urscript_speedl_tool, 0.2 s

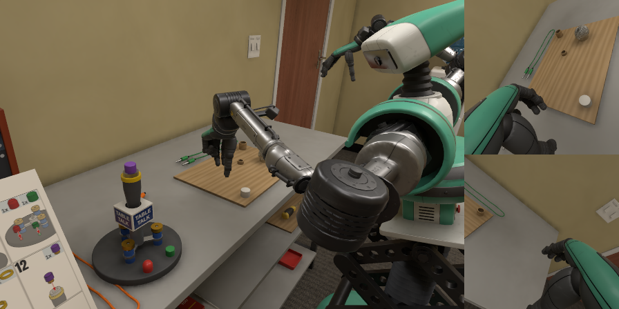R 422 195 1252, 0 100 0, -82 0 57, 96, tips 15 -12 123, 21 106 124, 4 106 125, -13 107 122, -28 104 102. L -6 362 749, 0 100 0, 26 -1 -96, 50, tips 15 -14 124, 24 -79 125, 6 -79 125, -10 -41 66, -21 -39 59. Base. Camera 496, 2 40 92, 100 -4 0

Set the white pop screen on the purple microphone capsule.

speedl(in_tool([0.000, 0.000, 0.000, 0.00, 0.00, 0.00]), a=5) # right
rq_move(0) # right
set_thumb([0.000, 0.000, 0.000]) # right
set_index([0.000, 0.000, 0.000]) # right
set_middle([0.000, 0.000, 0.000]) # right
set_ring([0.000, 0.000, 0.000]) # right
set_little([0.000, 0.000, 0.000]) # right
speedl(in_tool([0.171, -0.101, 0.106, 0.00, -0.02, 0.59]), a=5) # left
rq_move(122) # left
set_thumb([0.000, 0.000, 0.000]) # left
set_index([0.000, 0.000, 0.000]) # left
set_middle([0.000, 0.000, 0.000]) # left
set_ring([0.000, 0.000, 0.000]) # left
set_little([0.000, 0.000, 0.000]) # left
set_base([0.000, 0.000, 0.00])
